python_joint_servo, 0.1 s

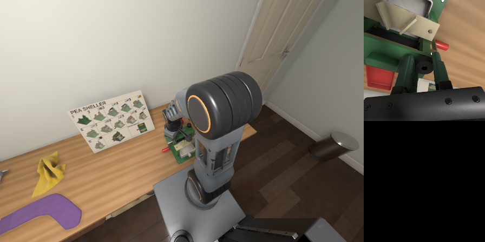R joints 0 3 140 0 36 -32, 344 3 172, 0 0 -100, -53 85 0, 27. Torso joints 584. Base. Camera 7 131 756, 56 -29 -78, -46 -89 0
arm.servo_j([-0.008, 0.056, 2.447, -0.001, 0.635, -0.555])
arm.gripper.move(0.027)
torso.move(0.584)
base.move(0.000, 0.000, 0.000)

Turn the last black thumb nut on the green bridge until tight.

arm.servo_j([-0.005, 0.057, 2.442, 0.008, 0.634, -0.103])
arm.gripper.move(0.000)
